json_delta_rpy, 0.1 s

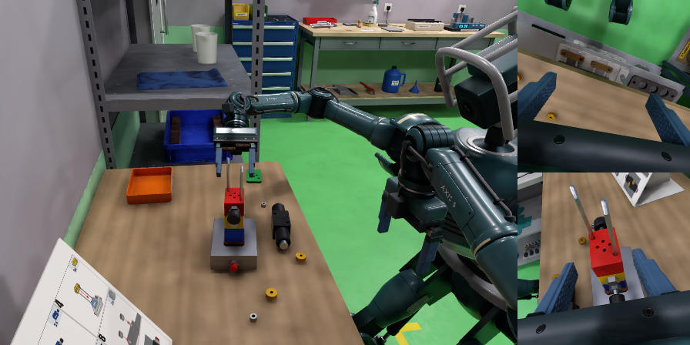R 524 -250 197, 23 83 -50, 96 -27 0, 68. L 290 94 188, 0 0 -100, 0 100 0, 110. Base. Camera 734 556 646, -28 -83 -48, -95 30 3

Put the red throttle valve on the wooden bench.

{"right": {"position": {"x": 1.2, "y": 5.1, "z": -4.9}}}
